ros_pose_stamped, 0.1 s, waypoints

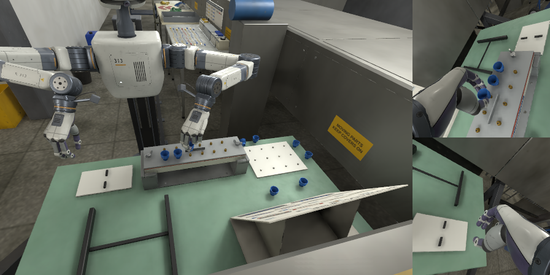R 485 -208 166, -1 1 -100, 92 -38 -1, 26, tips 15 27 125, 24 67 125, 6 68 125, -10 40 66, -21 39 60. L 531 198 171, 1 0 -100, -77 64 0, 19, tips 16 -30 124, 23 -64 125, 6 -63 125, -10 -42 56, -22 -42 51. Base. Camera 1085 97 690, -73 21 -65, 24 97 5
right_pose: {position: {x: 0.4853, y: -0.2082, z: 0.1655}, orientation: {x: -0.831, y: -0.556, z: 0.002, w: 0.006}}
right_gripper: {position: 0.0260}
right_thumb: {thumb_x: 0.0153, thumb_y: 0.0266, thumb_z: 0.1246}
right_index: {index_x: 0.0235, index_y: 0.0673, index_z: 0.1252}
right_middle: {middle_x: 0.0063, middle_y: 0.0679, middle_z: 0.1251}
right_ring: {ring_x: -0.0099, ring_y: 0.0401, ring_z: 0.0656}
right_little: {little_x: -0.0214, little_y: 0.0393, little_z: 0.0597}
left_pose: {position: {x: 0.5314, y: 0.1980, z: 0.1705}, orientation: {x: -0.422, y: 0.906, z: 0.000, w: 0.003}}
left_gripper: {position: 0.0186}
left_thumb: {thumb_x: 0.0160, thumb_y: -0.0297, thumb_z: 0.1235}
left_index: {index_x: 0.0229, index_y: -0.0636, index_z: 0.1249}
left_middle: {middle_x: 0.0064, middle_y: -0.0629, middle_z: 0.1245}
left_ring: {ring_x: -0.0103, ring_y: -0.0420, ring_z: 0.0558}
left_little: {little_x: -0.0219, little_y: -0.0419, little_z: 0.0508}
base: {forward: 0.0000, left: 0.0000, turn_left: 0.000}

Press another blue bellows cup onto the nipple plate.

right_pose: {position: {x: 0.4856, y: -0.2074, z: 0.1656}, orientation: {x: -0.831, y: -0.556, z: 0.002, w: 0.006}}
right_gripper: {position: 0.0264}
right_thumb: {thumb_x: 0.0151, thumb_y: 0.0251, thumb_z: 0.1245}
right_index: {index_x: 0.0239, index_y: 0.0668, index_z: 0.1254}
right_middle: {middle_x: 0.0058, middle_y: 0.0679, middle_z: 0.1254}
right_ring: {ring_x: -0.0100, ring_y: 0.0409, ring_z: 0.0652}
right_little: {little_x: -0.0212, little_y: 0.0395, little_z: 0.0601}
left_pose: {position: {x: 0.5316, y: 0.1985, z: 0.1630}, orientation: {x: -0.421, y: 0.907, z: 0.000, w: -0.001}}
left_gripper: {position: 0.0045}
left_thumb: {thumb_x: 0.0187, thumb_y: -0.0581, thumb_z: 0.1122}
left_index: {index_x: 0.0209, index_y: -0.0471, index_z: 0.1191}
left_middle: {middle_x: 0.0056, middle_y: -0.0495, middle_z: 0.1178}
left_ring: {ring_x: -0.0101, ring_y: -0.0419, ring_z: 0.0563}
left_little: {little_x: -0.0215, little_y: -0.0419, little_z: 0.0506}
base: {forward: -0.0002, left: 0.0000, turn_left: 0.001}
